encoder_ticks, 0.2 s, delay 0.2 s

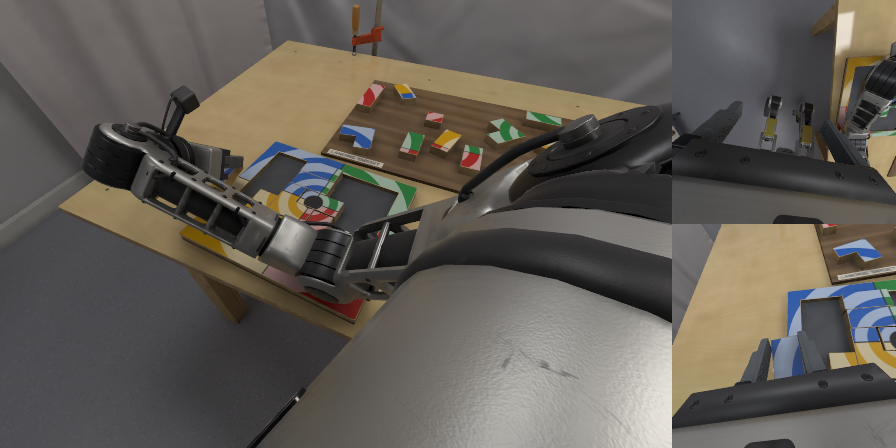R joints 35 -3 -24 86 -43 -109 -113, 540 -221 842, 35 -70 -62, -89 -45 0, 38. L joints 127 33 -99 100 -57 96 -113, 388 112 1068, 0 0 -100, 0 -100 0, 110. Torso joints 325. Base. Head -46 52. Camera 93 -54 1191, 43 -45 -78, -72 -70 0
2448,2008,1769,3032,1557,806,758,38,3497,2420,923,3185,1397,3144,759,110,325,0,0,2048,1528,2635

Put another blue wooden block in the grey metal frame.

2447,2010,1770,3034,1559,806,758,0,3497,2419,923,3185,1396,3143,759,110,325,-2,0,2027,1529,2634
